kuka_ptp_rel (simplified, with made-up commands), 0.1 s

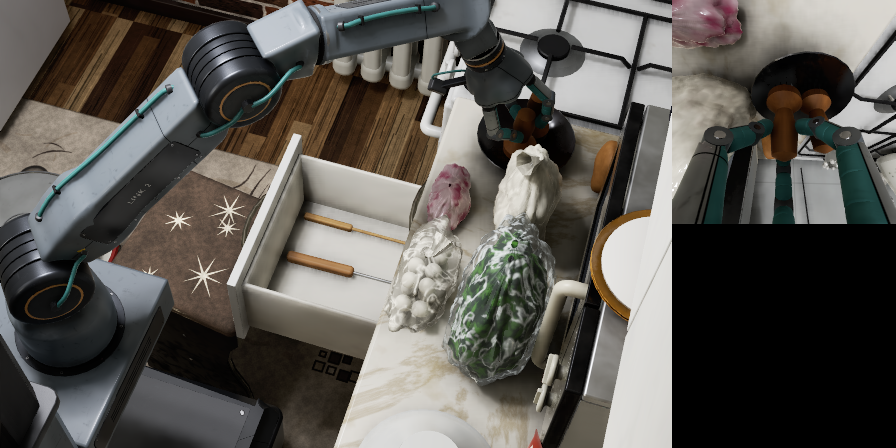R joints 47 44 55 -36 68 -39, 496 -569 476, 8 -46 -88, 93 -29 23, 28, tips 0 -22 146, 20 11 146, -18 10 146. Torso joints 380. Camera -507 -623 1703, 51 18 -84, 32 -95 -1

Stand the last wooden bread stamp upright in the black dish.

PTP_REL {A1 -0.01, A2 0.02, A3 0.37, A4 0.06, A5 -0.46, A6 0.30}
GRIP(12.8)
